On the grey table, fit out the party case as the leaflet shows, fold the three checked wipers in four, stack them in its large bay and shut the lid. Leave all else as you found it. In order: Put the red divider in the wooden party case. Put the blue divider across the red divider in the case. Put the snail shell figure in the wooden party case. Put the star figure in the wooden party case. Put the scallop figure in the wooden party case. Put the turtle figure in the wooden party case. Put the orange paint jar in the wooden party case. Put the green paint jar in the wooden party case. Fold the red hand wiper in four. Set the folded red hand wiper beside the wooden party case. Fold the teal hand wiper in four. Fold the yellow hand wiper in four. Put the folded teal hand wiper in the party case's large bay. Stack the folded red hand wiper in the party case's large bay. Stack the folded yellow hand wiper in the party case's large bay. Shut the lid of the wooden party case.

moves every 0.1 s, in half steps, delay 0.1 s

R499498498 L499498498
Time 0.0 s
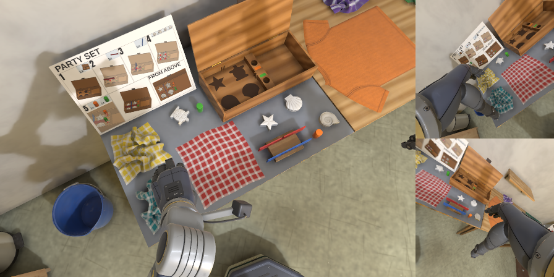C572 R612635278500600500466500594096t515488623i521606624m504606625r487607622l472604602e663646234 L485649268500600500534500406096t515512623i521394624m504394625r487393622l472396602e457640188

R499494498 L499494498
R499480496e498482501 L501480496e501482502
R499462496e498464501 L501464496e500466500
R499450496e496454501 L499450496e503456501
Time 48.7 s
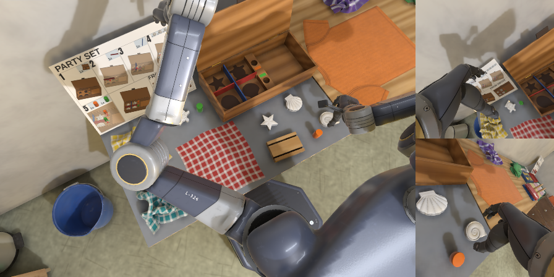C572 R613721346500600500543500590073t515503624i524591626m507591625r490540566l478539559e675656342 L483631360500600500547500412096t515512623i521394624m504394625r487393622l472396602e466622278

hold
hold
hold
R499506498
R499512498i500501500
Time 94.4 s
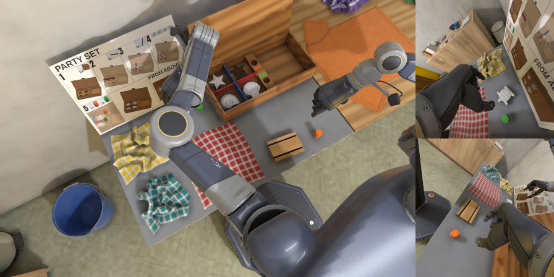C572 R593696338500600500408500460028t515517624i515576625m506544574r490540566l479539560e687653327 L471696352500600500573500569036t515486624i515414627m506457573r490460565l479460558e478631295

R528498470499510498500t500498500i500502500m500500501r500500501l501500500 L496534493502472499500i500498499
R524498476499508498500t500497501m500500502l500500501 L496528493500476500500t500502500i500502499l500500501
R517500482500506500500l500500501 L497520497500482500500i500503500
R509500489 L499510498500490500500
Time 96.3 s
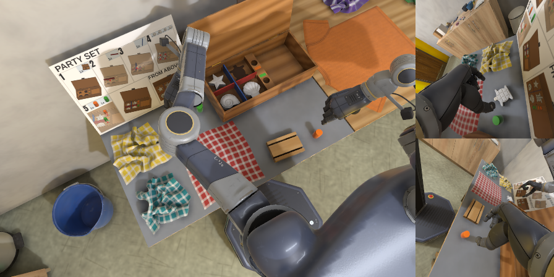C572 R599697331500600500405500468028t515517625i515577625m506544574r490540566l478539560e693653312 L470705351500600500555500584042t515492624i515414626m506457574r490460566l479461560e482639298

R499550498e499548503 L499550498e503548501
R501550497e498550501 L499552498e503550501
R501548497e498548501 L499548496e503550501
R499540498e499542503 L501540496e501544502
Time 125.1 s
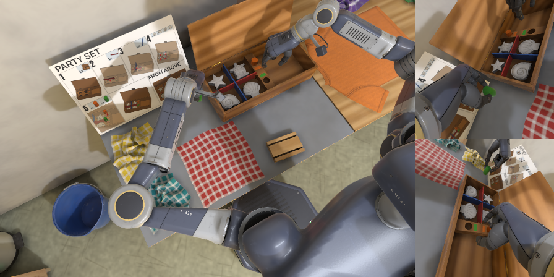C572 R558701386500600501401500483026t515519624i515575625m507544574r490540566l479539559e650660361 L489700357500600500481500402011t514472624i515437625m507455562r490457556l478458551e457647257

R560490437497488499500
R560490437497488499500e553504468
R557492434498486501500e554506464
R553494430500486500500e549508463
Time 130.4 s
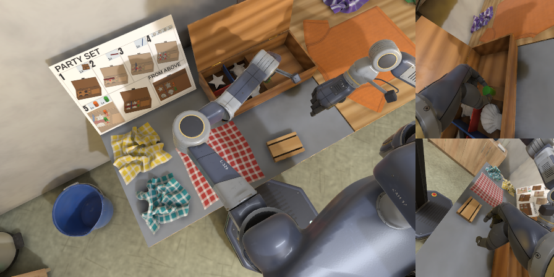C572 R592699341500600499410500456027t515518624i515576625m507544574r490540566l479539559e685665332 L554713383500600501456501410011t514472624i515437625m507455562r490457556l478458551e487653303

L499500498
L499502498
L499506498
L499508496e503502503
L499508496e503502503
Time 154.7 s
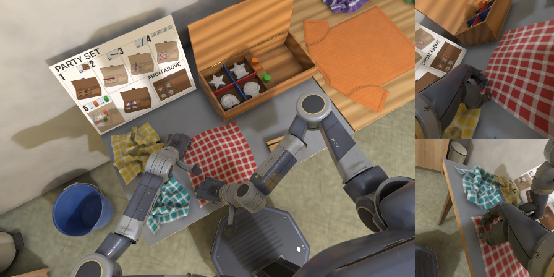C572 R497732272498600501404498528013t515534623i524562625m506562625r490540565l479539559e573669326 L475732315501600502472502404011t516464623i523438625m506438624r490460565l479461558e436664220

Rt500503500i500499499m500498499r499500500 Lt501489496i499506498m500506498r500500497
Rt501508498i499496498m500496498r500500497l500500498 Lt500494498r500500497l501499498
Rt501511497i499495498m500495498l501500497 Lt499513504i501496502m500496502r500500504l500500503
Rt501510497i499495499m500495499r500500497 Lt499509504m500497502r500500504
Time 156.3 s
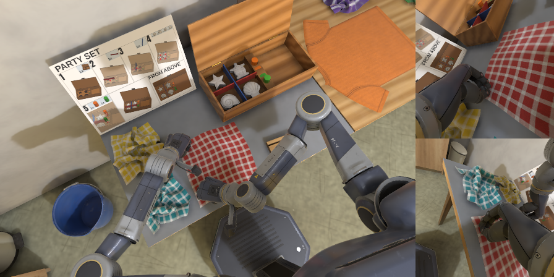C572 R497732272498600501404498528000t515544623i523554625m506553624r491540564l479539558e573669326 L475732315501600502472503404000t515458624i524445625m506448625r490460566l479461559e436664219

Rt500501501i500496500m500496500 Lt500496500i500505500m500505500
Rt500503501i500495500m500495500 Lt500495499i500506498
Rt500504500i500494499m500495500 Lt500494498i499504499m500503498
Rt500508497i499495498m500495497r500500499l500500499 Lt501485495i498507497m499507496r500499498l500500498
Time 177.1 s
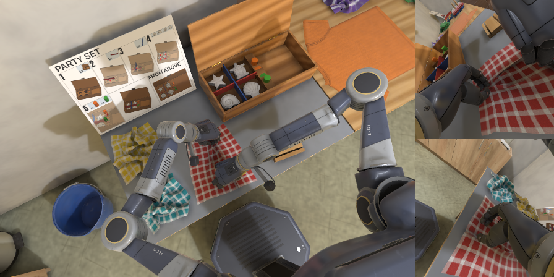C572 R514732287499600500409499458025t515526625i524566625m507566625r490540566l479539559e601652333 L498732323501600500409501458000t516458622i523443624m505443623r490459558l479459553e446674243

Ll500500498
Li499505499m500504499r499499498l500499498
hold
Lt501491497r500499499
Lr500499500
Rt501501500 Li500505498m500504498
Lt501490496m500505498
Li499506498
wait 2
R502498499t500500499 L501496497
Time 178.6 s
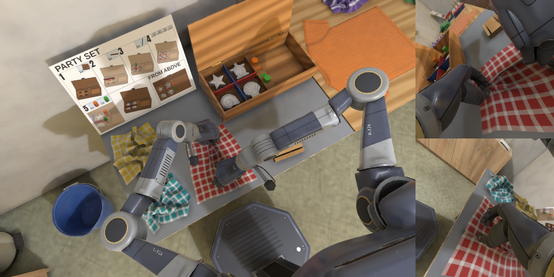C572 R514731287499600500409499458025t515527624i524567625m507567625r490540566l479539559e601651333 L498731323501600500409501458000t516458622i523443625m506444623r490457556l478458551e446673243

R501488497t500498500i500501500m500502500 L501484497
R501488497i500501500 L502484499
R502488499t500497500i500503500m500503500 L502484499
R502488499 L502484499
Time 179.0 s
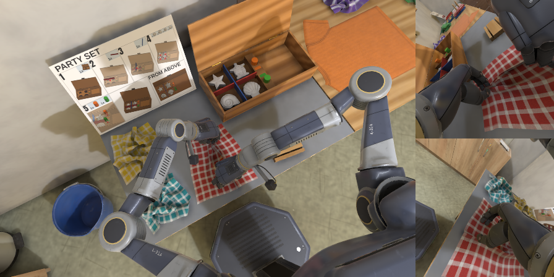C572 R514728287499600500409499458029t515525624i524569625m507569625r490540566l479539559e602650333 L498728323501600500409501458000t516458622i523443625m506444623r490457556l478458551e445672243

R501488497t500497500i500503500m500503500 L501484497
R501488497t500495500i500504500m500504500 L501484497
R501488497t500497500i500503500m500503500 L499484498
R501488497t500494500i500506500m500506500 L500484500
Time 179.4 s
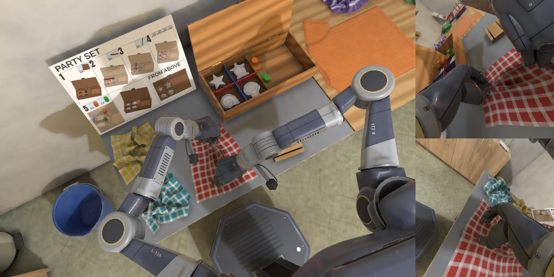C572 R514726287499600500409499458038t515520625i524573626m507574626r490540566l479539559e603649333 L498724323501600500409501458000t516458622i523443625m506444623r490457556l478458551e445671243

R500488500t500497500i500503500m500503500 L502486499
R500488500t500492500i500507500m500507500 L502486499e499488503
R501490497t500497500i500502500m500502500e497492499 L501484497
R501490497t500493500i500507500m500507500e497490499 L501486497
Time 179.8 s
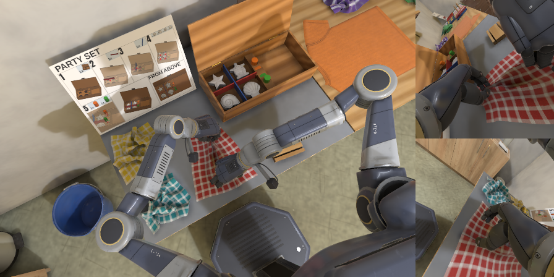C572 R514723287499600500409499458050t515514625i524579626m507580626r490540566l479539559e603648333 L498721323501600500409501458000t516458622i523443625m506444623r490457556l478458551e445669244

R501490497t500497500i500503500m499503500 L501488497
Rt500495500i500506500m499505500 L501490497
R502496499i500503500m500503500
R502496499 L502496499
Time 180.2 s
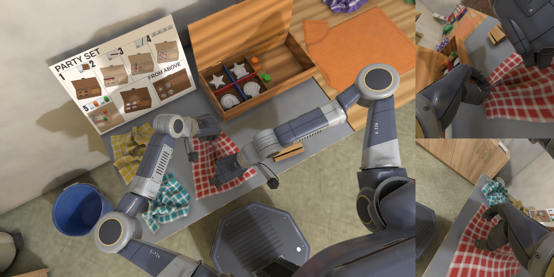C572 R514722287499600500409499458060t515509625i524585626m506585626r490540566l479539559e603646332 L498719323501600500409501458000t516458622i523443625m506444623r490457556l478458551e444667244

hold
hold
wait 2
R494500494500502500500
R484502490500506500500m500499500
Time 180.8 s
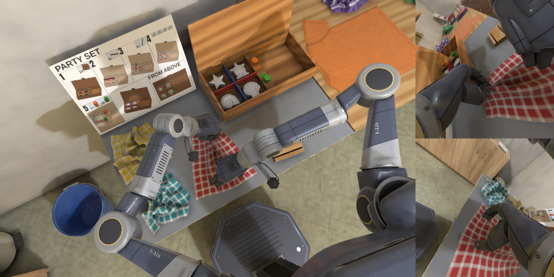C572 R514721287499600500409499458063t515508625i524586626m507586626r490540566l479539559e604646332 L498719323501600500409501458000t516458622i523443625m506444623r490457556l478458551e444667244

R474502485500510500500t501505500i500498500m500497500r500500499l500500499
R469502483500512500500t500501500m500498500r499500500l500501500
R467504481500514500500t500504500m500498500r500500499e455494496
R467504481500514500500t500499500i500501500r500500501l500500501e455496496
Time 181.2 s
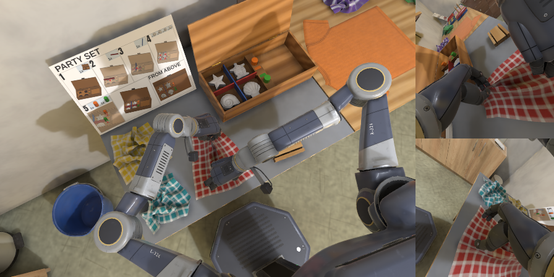C572 R509722284499600500407499464059t515510625i524584626m506584626r490540566l479539559e597645332 L498719323501600500409501458000t516458622i523443625m506444623r490457556l478458551e444667244

R467502481501512502500i500499500e456502493
R467502481501512502500t500499500i500501500e458506494
R467504481501514502500t500505500i500498500m500497500r500500499l501500499
R467504481500514500500t500502500i500498500m500499500r500500499l501500500
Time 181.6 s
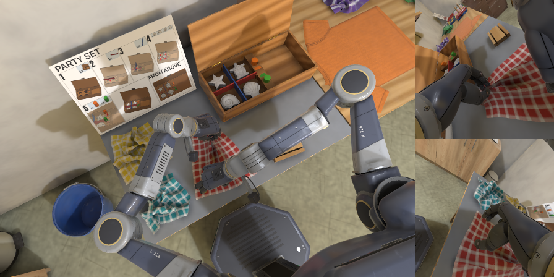C572 R501723281499600500404499473059t515510625i524584626m506583626r490540566l478539560e587645331 L498719323501600500409501458000t516458622i523443625m506444623r490457556l478458551e444667244

R467506483500514500500t500503500m500497500
R470506484501512502500t500499500i500498500m500500499
R479516488501508502500i500499500
R491526492m500501500e481518493
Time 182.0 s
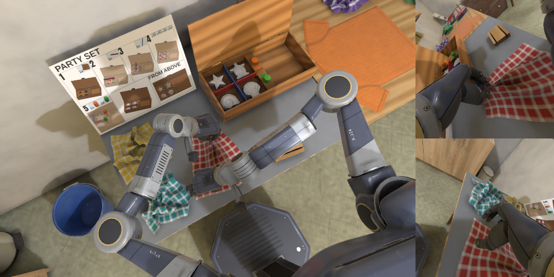C572 R493725277498600500401498484054t515513625i524582626m506581625r490540566l479539560e577650329 L498719323501600500409501458000t516458622i523443625m506444623r490457556l478458551e444667244

R499530496
R500526500
R502520499
R502516499
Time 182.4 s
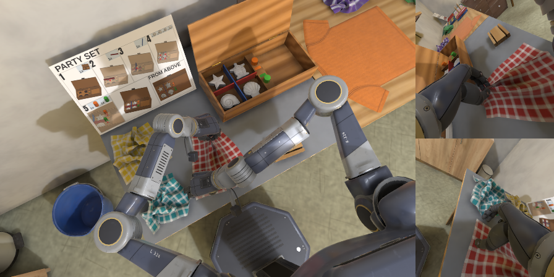C572 R492730276498600500401498485055t515512625i524582626m506582625r490540566l479539560e576653328 L498719323501600500409501458000t516458622i523443625m506444623r490457556l478458551e444667244

hold
Rt500501500
hold
hold
Rt500503500i500499500m500499500
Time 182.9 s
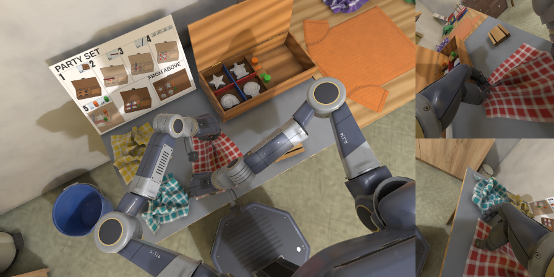C572 R492732276499600500401499484055t515512625i524582626m506582625r490540566l479539560e576655328 L498719323501600500409501458000t516458622i523443625m506444623r490457556l478458551e444667244

Rt501508499i500496499m500496499r500500499l500500499
Rt500503500i500499500m500499500r500500501l500501500
R502502499t501509499i500496499m500496499r500500499l500500499
Rt500501500i500499500m500499500r500500501l500500501
Rt500507500i500496500m500497500r500500499l500500499
Rt500500501i500500501m500500501r500500501l500500501
Rt500506500i500497500m500498500r500500499l500500499
Rt501500500i500499500m500498500r500500501l500500501
Rt501500500
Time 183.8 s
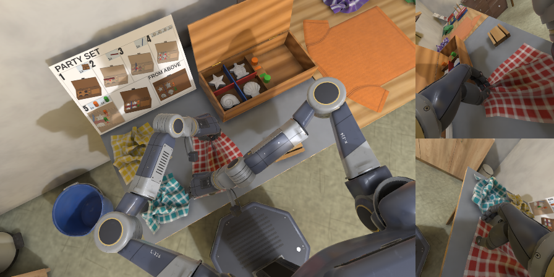C572 R492732276499600500401499484042t515519624i524576625m506577625r490540566l478539559e576655328 L498719323501600500409501458000t516458622i523443625m506444623r490457556l478458551e444667244

Rt500501500i500499500m500499500
Rt500507499i500497500m500498500r500500499l501500499
Rt500502500i500499500m500499500r500500499l501500500
Rt501508499i500496500m500496500r500500498l501500498
R502502499t500499500i500499500m500500501r500500501l500500501
Rt501506499i500497499m500497499r500500499l500500499
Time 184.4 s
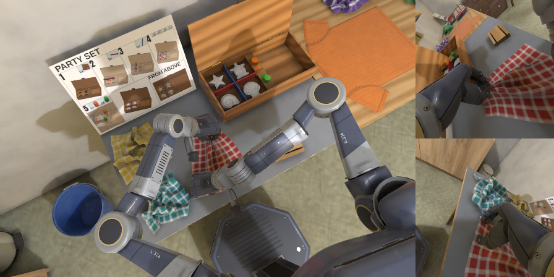C572 R492732276499600500401499484034t515523624i524572625m506573625r490540565l479539559e576655328 L498719323501600500409501458000t516458622i523443625m506444623r490457556l478458551e444667244

Rt501512498i499494499m500494498r500500497l500500498
Ri499494499r500500497
Rt501512497i499494499m500494499r500500497l501500497
Rt500507499i500495500m500496500r500500497
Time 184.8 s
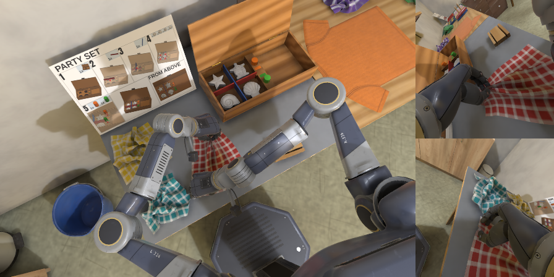C572 R492732276498600500401498484018t516534622i523567624m506567623r490540563l479539557e576655328 L498719323501600500409501458000t516458622i523443625m506444623r490457556l478458551e444667244

Rt500501500i500498500m500498500l501501498
Rt500499501i500498500m500498500r500500497l500501498
Rt500497501i500499500l500500498
Rt499496502i500500501m500500501r500501498l500500498
Rl500501499
Rt499497501r499502501l500501501
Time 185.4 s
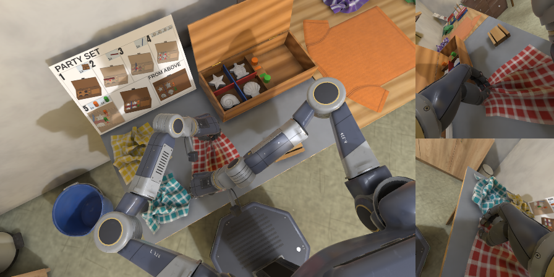C572 R492732276498600500401498485013t516535623i523563625m506564624r490540558l479540553e576655328 L498719323501600500409501458000t516458622i523443625m506444623r490457556l478458551e444667244

Rr500501502l500500502
Rt500497501r500500503l500499503
Ri501501500m500500501r500500503
Rt500501500i501499500m500498500l501499502
Rt501506498i500496499m500496499r499500500l501500500
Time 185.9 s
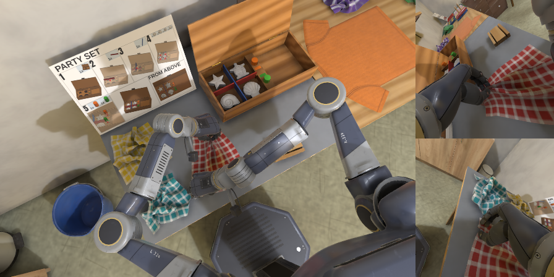C572 R492732276498600500401498485015t515533623i523563625m506564625r490541561l478540556e576655328 L498719323501600500409501458000t516458622i523443625m506444623r490457556l478458551e444667244

Rt501509497i499494499m500495498r500500497l501501498
Rt501507498i499496499
Rt501508498i499496499m500496499l500500498
Rt500507498i500496499m500496499r500501497l500500498
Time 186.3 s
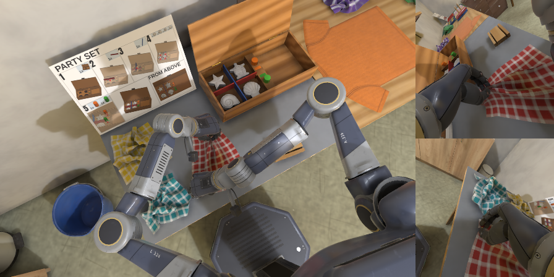C572 R492732276498600500401498485003t516540621i523559624m506559623r490541560l479540554e576655328 L498719323501600500409501458000t516458622i523443625m506444623r490457556l478458551e444667244

Rt500507498i500496499
Rt500506498i500496499m500497499l500501498
Ri499496499r500501498
Rt501504499i499496499m499498500
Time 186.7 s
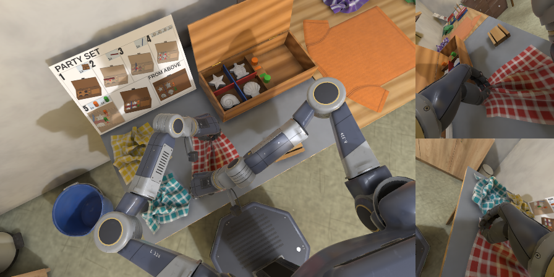C572 R492732276498600500401498485000t516546620i523556623m506556622r490542557l478541552e576655328 L498719323501600500409501458000t516458622i523443625m506444623r490457556l478458551e444667244

Rm499498500l500501499
Rt501504499m500497500
Ri500496499m500497499
Rt501505498
Ri499495499
Rm500498499
Rt501506498
Ri499495498m500497499
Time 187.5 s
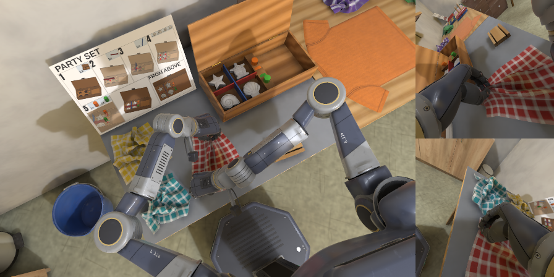C572 R492732276498600500401498484000t515547621i523555624m506553623r490543556l478542551e576655328 L498719323501600500409501458000t516458622i523443625m506444623r490457556l478458551e444667244

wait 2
Ri499494498
hold
R502498499 L504502499
R502494499t501507498m500497499 L506506500
R501490497 L508510499
R501486497 L509512501
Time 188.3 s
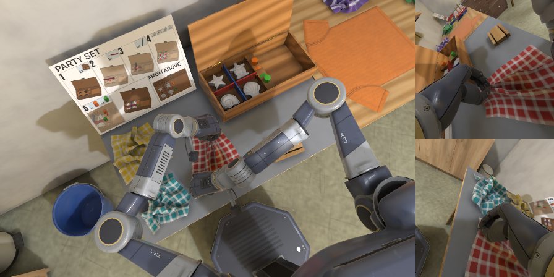C572 R492732276498600500401498485000t515547621i523554624m506553623r490543556l478542551e576654328 L499720323501600500409501458000t516458622i523443625m506444623r490457556l478458551e445668244

R501484497i499494498 L511512501
R502484499t501508497i499493498m500496499 L511510501
R502486499 L513510500
R503486497t500496503i501497501m500498502r500498510l501497509 L513512500
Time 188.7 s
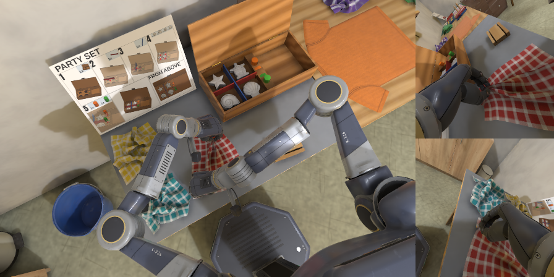C572 R492729276498600500401498485000t515547621i523554625m506553623r490543556l478542551e576653328 L500722324501600500409501458000t516458622i523443625m506444623r490457556l478458551e445669245

R501486497i501496501 L511514501
R502486499t500499500i500497498m500499499l501498506e503484501 L511512501
R502486499t500511496i498492497m500494497r500500499l500500499 L511510501
Rt500504499i499497498m500498499l501500497 L507506502
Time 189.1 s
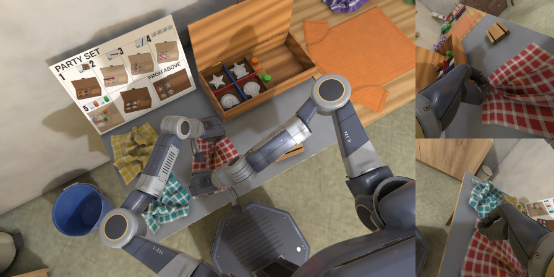C572 R492725276498600500401498485000t516544624i524552626m506552625r490541565l479539559e577649328 L503725324501600500409501458000t516458622i523443625m506444623r490457556l478458551e447670246

R501496497i499497499r500500497 L504504499
Rr500500497l500501498
Rr500501498
hold
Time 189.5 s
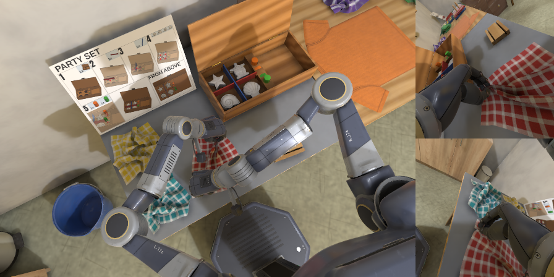C572 R492725276498600500401498485000t516544624i524552626m506551625r490540562l479539556e577649328 L503726324501600500409501458000t516458622i523443625m506444623r490457556l478458551e447671246

Lt500495498i500502499m500500499r500500501l500501501
Lt500509501i500493500m501491501r500501504l500502504
Lt499520502i501485501m501483502r500502508l501502507
Lt499522503i501484501m500484502r500502507l500501504
Lm500490501
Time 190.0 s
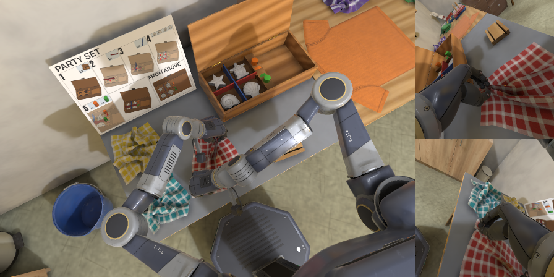C572 R492725276498600500401498485000t516545624i524553626m506551625r490541561l479540555e577649328 L503726324501600500409501458015t516466623i523436625m506435624r490459560l478460555e447671246

Rt500502499 Li500496500r500500502l500500502
Lr500500502
hold
hold
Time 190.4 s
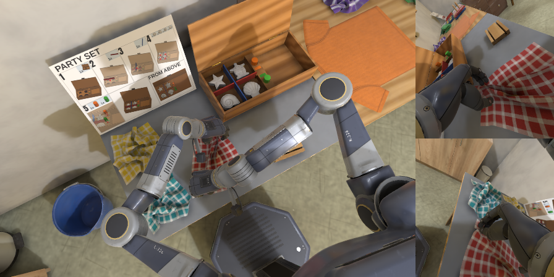C572 R492725276498600500401498485000t516544624i524552626m506551625r491541561l479540555e577649328 L503726324501600500409501458039t515480625i524426625m506426625r490460565l478460558e447671246

Ll501500501
hold
Ll500501501
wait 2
L502492499t500502500i500498500m500498500
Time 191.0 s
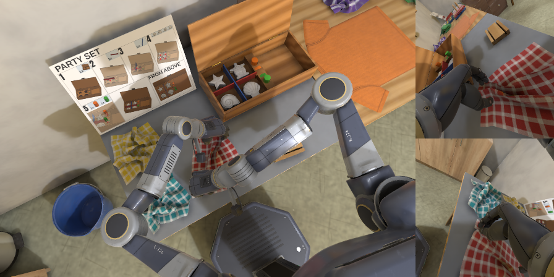C572 R492725276498600500401498485000t516544624i524552626m506551625r491541561l479540555e577649328 L503726324501600500409501458040t515481625i524426625m506426625r490460566l478461560e447671246

L502482499t500504500i500497500m500497500
L501474497t500505500i500495500m500495500
L499468498t500503500i500497500m500498500
L491470499501502502500t500504500i500496500m500496500
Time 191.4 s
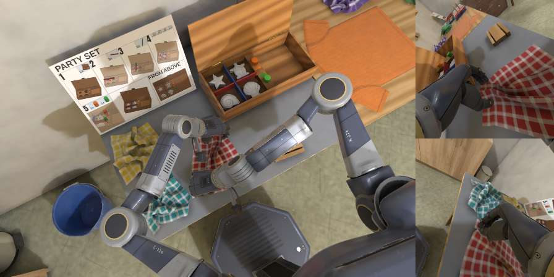C572 R492725276498600500401498485000t516544624i524552626m506551625r491541561l479540555e577649328 L503723324501600500409501458046t515484625i524423625m506422625r490460566l478461560e446670246

L485478499501506502500
L477486501499508503500
L472492503497510503500
L472494503499508504500
